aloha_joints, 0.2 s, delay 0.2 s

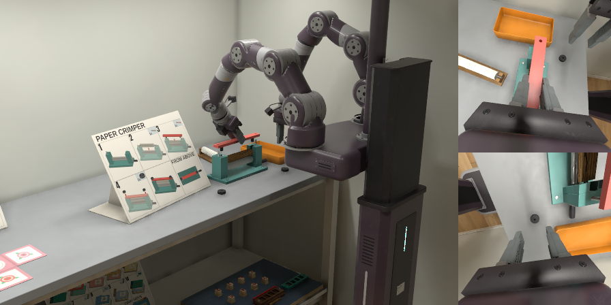R joints -5 19 34 102 0 23 95, 404 -158 122, 1 0 -100, 100 -1 1, 47. L joints -7 40 32 69 57 50 54, 518 -11 141, 0 -64 -76, -100 0 0, 25. Torso joints 742. Base. Camera -997 1594 777, 67 -68 -30, -72 -70 0
[-0.123, 0.695, 0.565, 1.206, 0.994, 0.868, 0.944, 0.27, -0.090, 0.337, 0.601, 1.788, 0.007, 0.407, 1.665, 0.50, 0.742, 0.000, 0.000, 0.000]

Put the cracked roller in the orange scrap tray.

[-0.032, 0.484, 0.638, 1.400, 0.956, 0.890, 0.834, 0.00, -0.082, 0.333, 0.594, 1.783, 0.068, 0.423, 1.601, 0.50, 0.742, 0.000, 0.000, 0.000]
